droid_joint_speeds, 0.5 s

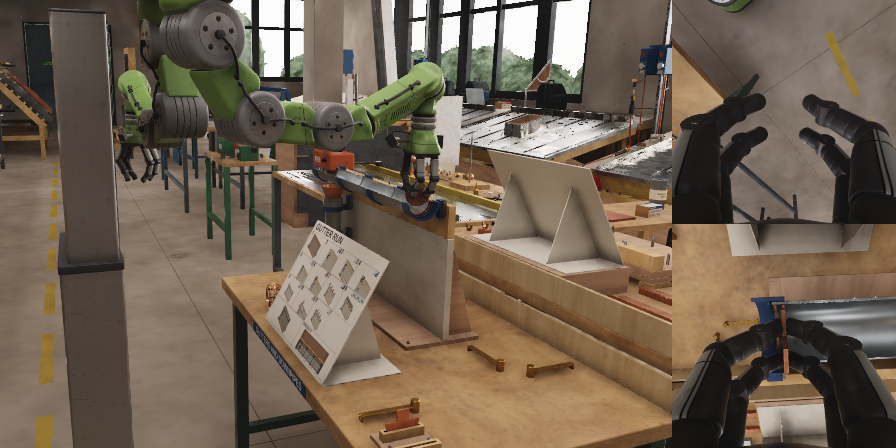R joints -17 33 38 42 122 148 48, 611 -19 380, -1 4 -100, 0 100 4, 0, tips 18 -6 145, 18 7 146, -18 7 146, -18 -5 146. L joints 97 -23 87 50 117 152 -15, 32 591 352, 0 0 -100, -82 57 0, 33, tips 19 24 146, 18 -25 147, -18 -24 147, -18 24 147. Torso joints 822. Base. Camera -129 -1347 647, 36 90 -22, 93 -37 2

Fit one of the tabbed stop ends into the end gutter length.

[0.01, 0.00, -0.02, 0.01, 0.02, -0.02, 0.00, 1.00, 0.000, 0.000, 0.000, 0.000, 0.000, 0.000, 0.000, 0.000, 0.000, 0.000, 0.000, 0.000, 0.00, 0.00, 0.00, 0.00, 0.00, 0.00, 0.00, 0.74, 0.000, 0.000, 0.000, 0.000, 0.000, 0.000, 0.000, 0.000, 0.000, 0.000, 0.000, 0.000, 0.000, 0.000, 0.000, 0.000]
